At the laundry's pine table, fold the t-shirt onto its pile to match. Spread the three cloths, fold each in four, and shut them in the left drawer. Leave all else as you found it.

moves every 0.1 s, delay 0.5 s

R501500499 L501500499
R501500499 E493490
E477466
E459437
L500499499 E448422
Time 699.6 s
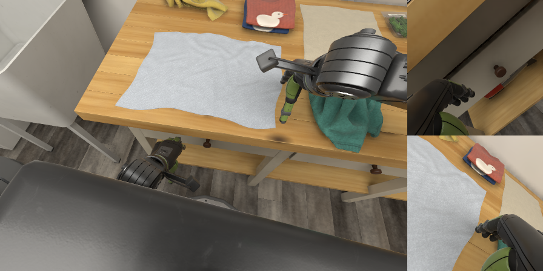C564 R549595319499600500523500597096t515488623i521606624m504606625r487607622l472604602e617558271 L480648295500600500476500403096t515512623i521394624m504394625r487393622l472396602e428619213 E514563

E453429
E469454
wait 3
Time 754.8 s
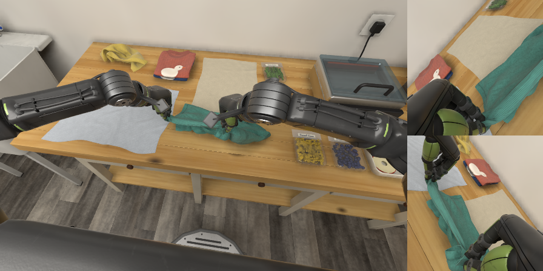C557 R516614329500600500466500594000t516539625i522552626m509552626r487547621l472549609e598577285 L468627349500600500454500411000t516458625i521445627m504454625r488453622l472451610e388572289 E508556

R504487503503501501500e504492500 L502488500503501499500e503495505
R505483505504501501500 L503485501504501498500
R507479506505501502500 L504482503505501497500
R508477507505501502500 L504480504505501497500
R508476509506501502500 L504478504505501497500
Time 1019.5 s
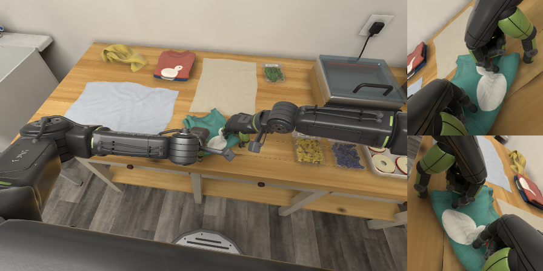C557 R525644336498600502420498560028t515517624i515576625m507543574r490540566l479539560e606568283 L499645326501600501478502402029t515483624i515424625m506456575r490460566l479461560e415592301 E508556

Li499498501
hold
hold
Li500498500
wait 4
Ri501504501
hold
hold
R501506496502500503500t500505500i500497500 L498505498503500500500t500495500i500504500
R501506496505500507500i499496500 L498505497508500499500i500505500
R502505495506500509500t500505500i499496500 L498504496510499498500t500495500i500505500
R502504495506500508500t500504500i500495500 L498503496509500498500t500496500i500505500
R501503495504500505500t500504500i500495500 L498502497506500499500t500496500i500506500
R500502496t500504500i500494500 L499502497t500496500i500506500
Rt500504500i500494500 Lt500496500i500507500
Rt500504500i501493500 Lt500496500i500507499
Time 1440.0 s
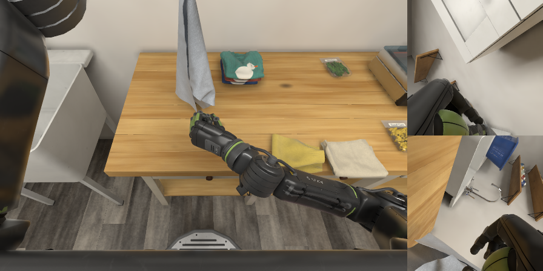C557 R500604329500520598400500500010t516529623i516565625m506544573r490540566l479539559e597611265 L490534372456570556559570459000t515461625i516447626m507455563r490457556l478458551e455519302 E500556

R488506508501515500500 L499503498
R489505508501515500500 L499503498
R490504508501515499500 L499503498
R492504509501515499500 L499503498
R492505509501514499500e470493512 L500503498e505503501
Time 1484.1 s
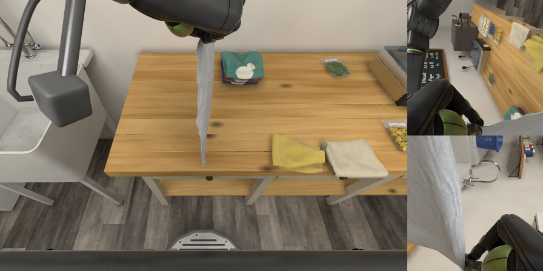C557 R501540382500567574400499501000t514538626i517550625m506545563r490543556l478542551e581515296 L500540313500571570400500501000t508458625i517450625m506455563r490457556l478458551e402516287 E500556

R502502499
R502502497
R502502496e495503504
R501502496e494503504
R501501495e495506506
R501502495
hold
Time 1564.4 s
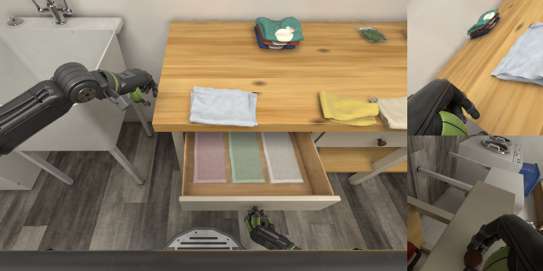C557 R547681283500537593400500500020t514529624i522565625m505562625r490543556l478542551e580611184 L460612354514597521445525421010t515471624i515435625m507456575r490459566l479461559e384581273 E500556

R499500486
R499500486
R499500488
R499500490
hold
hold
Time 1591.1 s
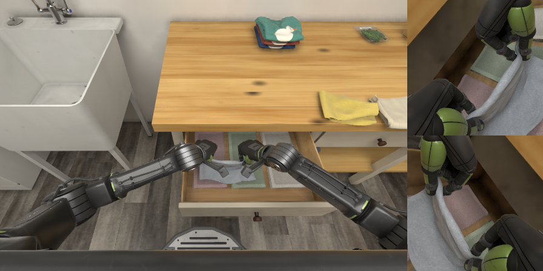C557 R538669328500600499452501588000t515541625i517555627m506545563r490543556l478542551e606611253 L506669328500600499453499412000t515453624i515438625m507455563r489457556l478458551e424617273 E500556

R502509512503500502500 L499509512503500499500
R502510512503500501500 L499509512503500499500
R502508511503500501500 L499509511
R502506509 L499507509502499499500
R501504507502500501500 L500504507
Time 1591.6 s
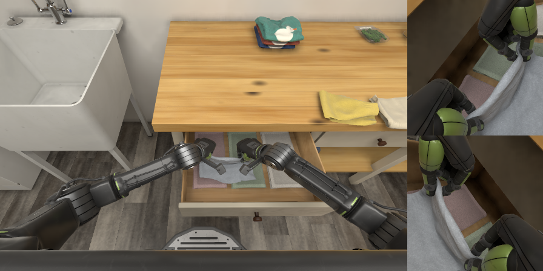C557 R538674334498600503453496588000t515541625i517555627m506545563r490543556l478542551e603613255 L506674334502600503453503412000t515453624i515438625m507455563r489457556l478458551e426618273 E500556

R501503505 L500503504502500500500
hold
hold
hold
R502500501 L500500501
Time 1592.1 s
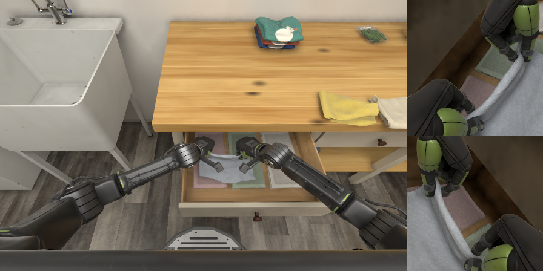C557 R538679340496600507452492588000t515541625i517555627m506545563r490543556l478542551e600615257 L506679339504600507453508412000t515453624i515438625m507455563r489457556l478458551e428618274 E500556

R502502501501501500500 L500501502501500499500
R502503503502501501500 L500503503502500499500
R502504503502500501500 L499505503502499499500
R502505504502500501500 L500505504502499499500
R501505504503500501500 L500504504502500499500
R501504503 L499503503502500499500
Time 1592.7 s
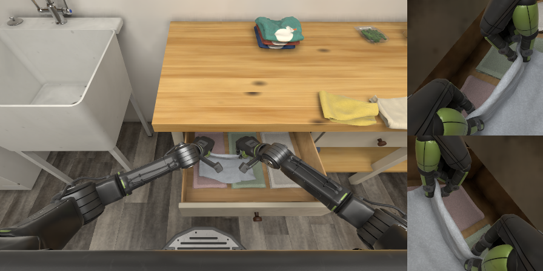C557 R538680341495600508452491587000t515541625i517555627m506545563r490543556l478542551e599615257 L506680340504600508453509412000t515453624i515438625m507455563r489457556l478458551e429618274 E500556

R501502502501500501500 L499502502
hold
hold
hold
Rt502518493i503481493m500500501r500500501 Lt501486494i502515495
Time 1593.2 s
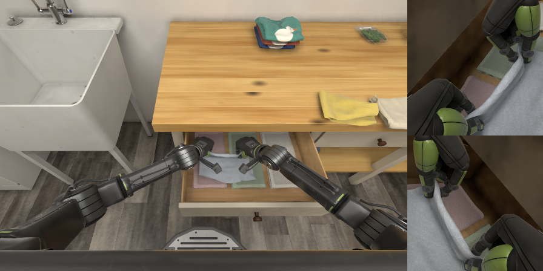C557 R538683343493599512453487587000t515541625i517555627m506545563r490543556l478542551e597616257 L506683342506599511453513413000t515453624i515438625m507455563r489457556l478458551e430619273 E500556

Rt501506497i501493497m500499505r500498503l501498502 Lt500499499i501508498m500500502r500500502l501501503
Rt499492499i498506499m500498508r500498505l500499504 Lt500514500i500499500m499501506r501502507l501502507
Rt498487499i495511499m500500506r500498508l500499505 L500499500501500500500t500519500i500496500m499501506r501502508l500502505
Rt499485499i496512498m500500506l500499504 Lt499519499i499494500r500501506
Rt500492500i498507500m500500502r500500504l500500502 Lt499510500m500500502r500501503l500500502
Ri499502500m500500502r500500502l500500502 Lt500503500i500499500m500500502r500500502
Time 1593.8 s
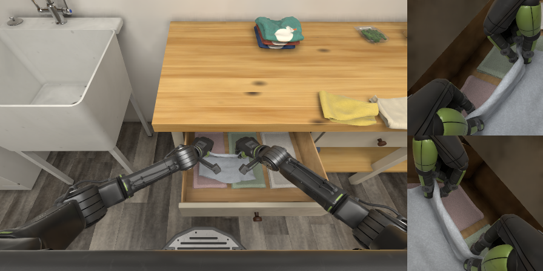C557 R538684343493599512453486587000t517541625i521555627m506545563r490543557l478542551e597616257 L506684343507599512454514412000t515453624i515438625m507455563r489457556l478458551e430619273 E500556

Rm500500502 Lm500500502
Rt500501500 Lt500499500m500500502l501500501
Rl501500501 Lm500500502
Lm500500502
Lm500500502
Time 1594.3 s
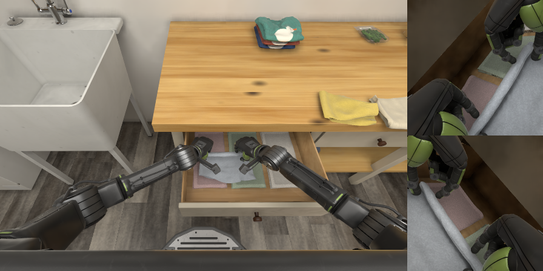C557 R538684343493599512453486587014t515527624i515567625m507543572r490540565l478540557e597616257 L505684343507599512454514413014t515474624i515433625m506456570r490460565l478461558e430619272 E500556

Rl500499501
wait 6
L500499499
R501500499
hold
hold
R501500499501500500500 L501500499501500500500
R501500499503500501500 L501501499502500499500
R500501498504500502500 L502501498503500499500
R500502498504500503500 L502501498504500498500
R500502499506500503500 L502501498506500497500
R501502500507500503500 L502502499507500497500
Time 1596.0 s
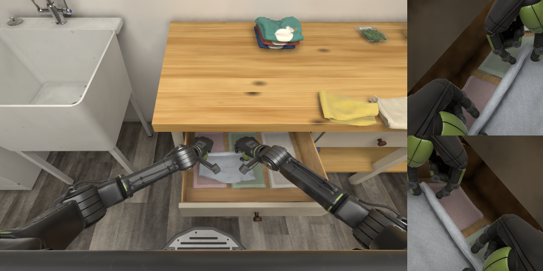C557 R538684343493599512453486587013t515527624i515567625m507543574r490540566l478539560e597616257 L505684343507599512454514413013t515473624i515433625m506456574r490460566l479461559e430619272 E500556

R501502500506500504500 L502502499507500497500
R501501500506500504500 L501501500506500497500
R501500501506500503500 L501500501506500497500
R500500502505500502500 L501500502505500497500
R501500505504500502500 L501500503504500498500
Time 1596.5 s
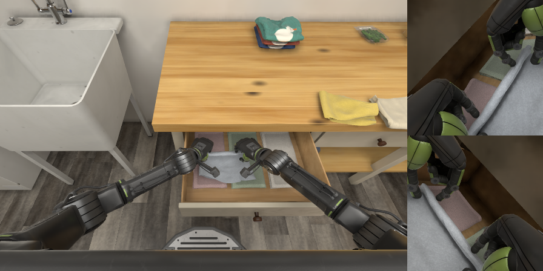C557 R538684343489598519454478586013t515527624i515567625m507543574r490540566l478539560e597618254 L506684343510598519454522414013t515473624i515433625m506456574r490460566l479461559e430621269 E500556

R501499507504500502500 L500499506504499499500
R501499509504500502500 L501499508504499498500
R501499509503500502500 L501499509504500498500
R501499510503500502500 L500499509503500499500
R501498509503500502500 L500499508503500499500
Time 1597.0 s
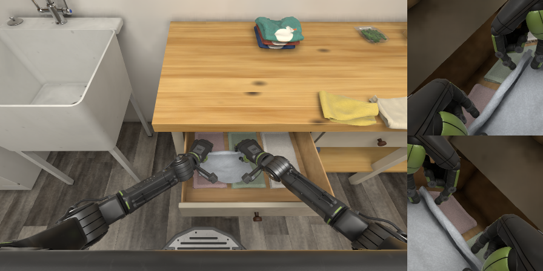C557 R538685345484594529455466583013t515527624i515567625m507543574r490540566l478539560e596619251 L507685344516594529456533417013t515473624i515433625m506456574r490460566l479461559e431625263 E500556

R501499506502500501500 L500498506
R501499504 L501499503501500499500
Le499498506
R501499500501500501500
L500499499
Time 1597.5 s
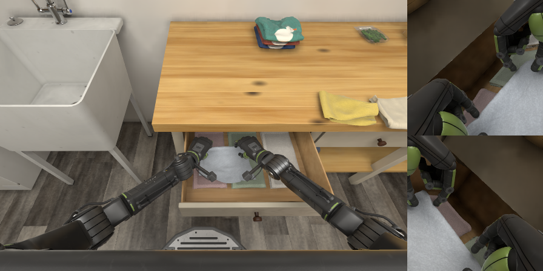C557 R538684350480591535456460580013t515527624i515567625m507543574r490540566l478539560e594619254 L507684349519592535457540419013t515473624i515433625m506456574r490460566l479461559e435626262 E500556

hold
R500499498t500494500i500506500 Lt500507500i500493500
R500496497499501499500t500492500i500507500 L500496498t500508500i500492500
R501492495i500506500 L500491497499500501500
R501486492498500499500 L500485495498500501500
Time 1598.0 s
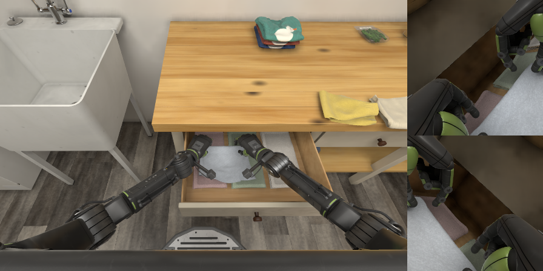C557 R538684352479590537457457579013t515527624i515567625m507543574r490540566l478539560e594619256 L507684351520591537458542420013t515473624i515433625m506456574r490460566l479461559e435625262 E500556

R501482490497500499500 L500481492497500502500
R501478486497500498500 L500478488497500502500
R501478482497500498500 L500478484497500502500
R500480478496500498500 L501480479496501502500
R500482475496500498500e511494490 L501481476496501502500
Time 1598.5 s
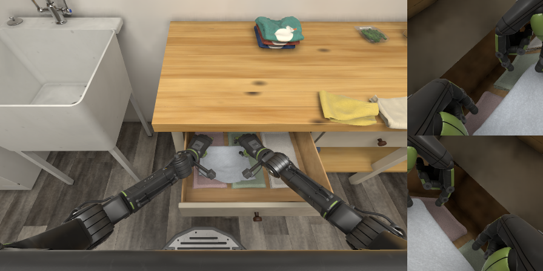C557 R538682351480591537457458580023t515521624i515573625m507543574r490540566l478539560e594619254 L506682351519591537458542419024t515480624i516426625m506456574r490460566l479461559e433625263 E500556

R500483473497500499500e511494489 L501483473496500502500
R500484473497500499500e509496488 L501484472497500502500
R500484474496500498500e507497489 L502484473497500502500
R500483476496499498500 L502483475497500502500
R500481480 L501480480497500502500
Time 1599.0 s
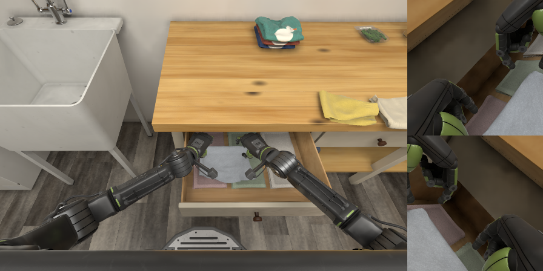C557 R538671342484594531456465583024t515520624i515574625m507543574r490540566l478539560e602617246 L506671342516594530456535417025t515480624i515426625m506456574r490460566l479461559e423622264 E500556

R499479484499500500500 L500479484e491495503
R498477486 L499476487500500500500
R496474488502500501500 L498474488502500499500
R495473489503500502500 L496472489503500499500
R495471490503500502500 L496470490503500499500
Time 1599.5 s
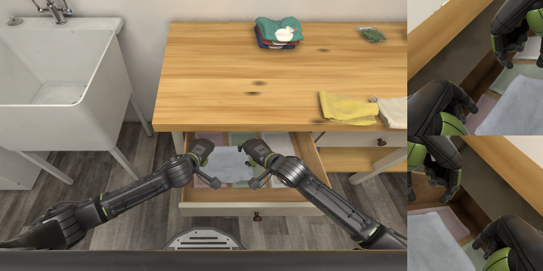C557 R538663330486596525455471584024t515520624i515574625m507543574r490540566l478539560e606614240 L506663330514596526456529415025t515480624i515426625m506456574r490460566l479461559e420622261 E500556

R496471492503500501500 L496471492503500499500
R497470495503500501500 L495471494503500498500
R498472497503500502500 L494472497503500498500e488492506
R500472498504500503500 L494472499504500498500
R502473500505500503500 L494472501505501498500
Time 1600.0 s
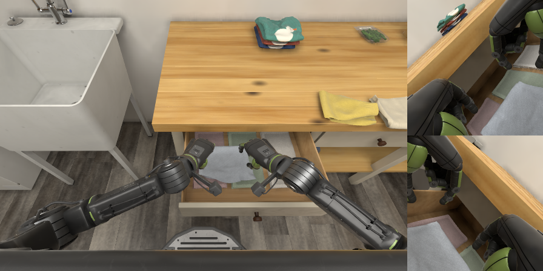C557 R536650323485595527455470584024t515520624i515574625m507543574r490540566l478539560e610611235 L504650323514595527456530416025t515480624i515426625m506456574r490460566l479461559e416621260 E500556

R502474502506500503500 L493473501506500497500
R502473504506500503500 L492473503506500497500
R502474505506500503500 L491474505506500497500
R503477506505500503500 L491476507505500498500
R503481506504500503500 L493480507504500498500
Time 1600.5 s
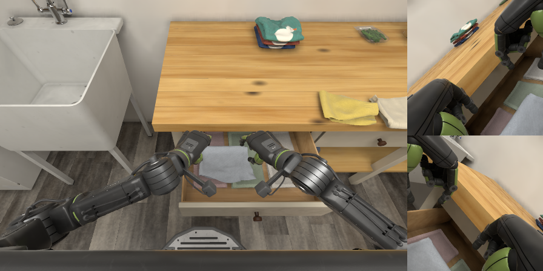C557 R534634321482593532456463582024t515520624i515574625m507543574r490540566l478539560e612609235 L501634321517593532457537417025t515480624i515426625m506456574r490460566l479461559e412618262 E500556

R503485505503500502500 L495485505503500499500
R502491503502500501500 L497490503502500499500
R502496501 L499495501
R502499500 L501499499501500500500
hold
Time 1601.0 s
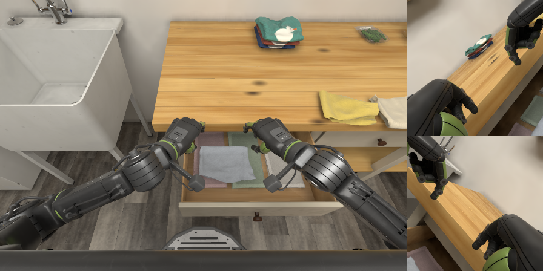C557 R535620324478588541458453578024t515520624i515574625m507543574r490540566l478539560e614607237 L496620324522588541459547422025t515480624i515426625m506456574r490460566l479461559e407614263 E500556

hold
R501500499
hold
hold
hold
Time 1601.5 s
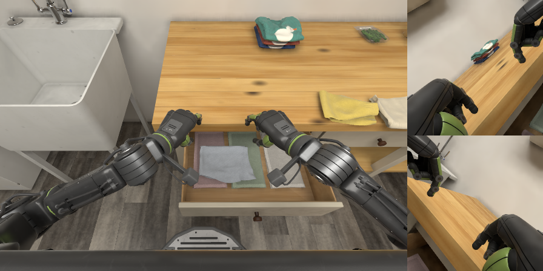C557 R535615326476587544459450576024t515520624i515574625m507543574r490540566l478539560e615606238 L494615326523587544460550423025t515480624i515426625m506456574r490460566l479461559e405613264 E500556

hold
B500499500
B500494500
L502500499 B500487500
B500480500
B500474500
B500468500
B499462500
B500455501
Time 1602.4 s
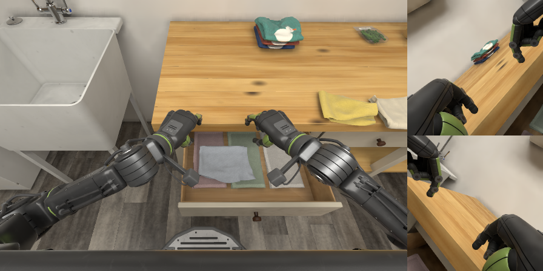C557 R535615326476587544459450576024t515520624i515574625m507543574r490540566l478539560e615606239 L495615326524586545460550424025t515480624i515426625m506456574r490460566l479461559e405613264 E500556

B500451501
B499447500
B499443500
B499439500
B500437500
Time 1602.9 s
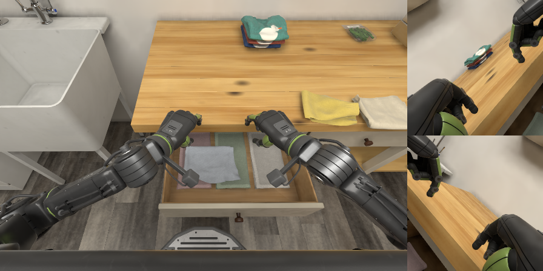C557 R534616325476587544459450576024t515520624i515574625m507543574r490540566l478539560e611606236 L494616324523587544460550423025t515480624i515426625m506456574r490460566l479461559e401613261 E500556

B500435499
B500432500
B499431500
B499429500
B499430500
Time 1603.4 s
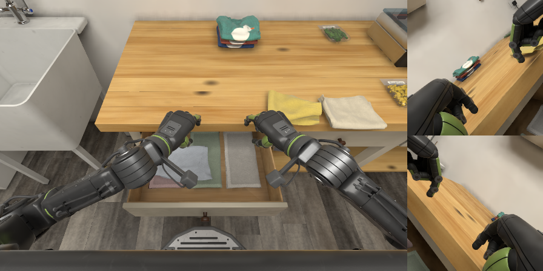C557 R534615325476587544459450576024t515520624i515574625m507543574r490540566l478539560e609607237 L493615324523586544460550423025t515480624i515426625m506456574r490460566l479461559e399613261 E500556

B500431500
B500433500
B499436500
B499438500
B499441500
